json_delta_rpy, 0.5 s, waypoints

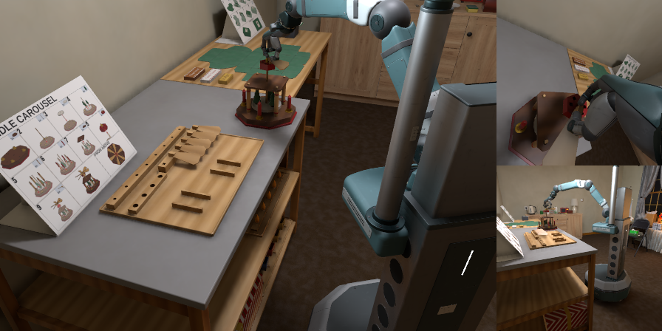R 674 285 995, -2 4 -100, 94 34 0, 8, tips 18 31 107, 18 62 108, 7 45 63. Base. Camera -701 617 1486, 82 -15 -56, -18 -98 -1

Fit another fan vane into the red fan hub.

{"arm": {"position": {"x": -6.2, "y": -3.7, "z": 11.4}, "grip": 0.19, "thumb": {"thumb_x": -1.0, "thumb_y": -6.6, "thumb_z": -0.1}, "index": {"index_x": -1.3, "index_y": 7.9, "index_z": -0.1}, "middle": {"middle_x": 0.0, "middle_y": 0.0, "middle_z": 6.0}}}
